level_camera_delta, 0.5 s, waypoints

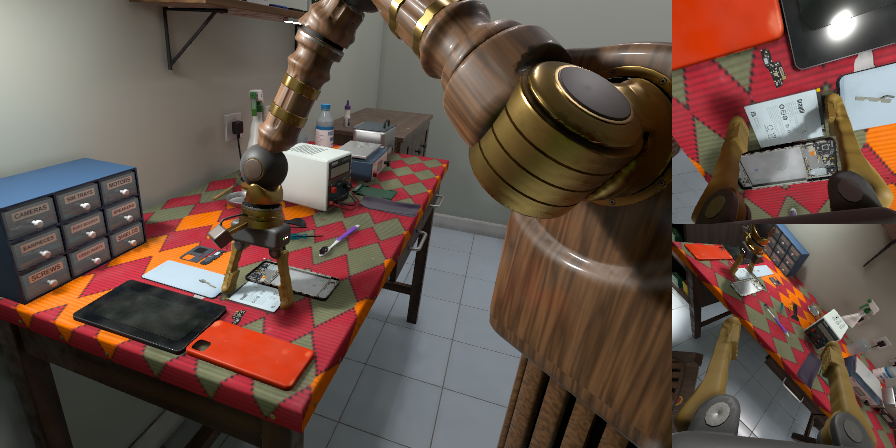R 327 140 791, -92 39 0, -14 -33 93, 100. L -111 386 594, -5 99 -13, -93 0 36, 95. Camera 401, 2 40 92, 100 -5 0

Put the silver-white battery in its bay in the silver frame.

R500500500 L500503500501500500490
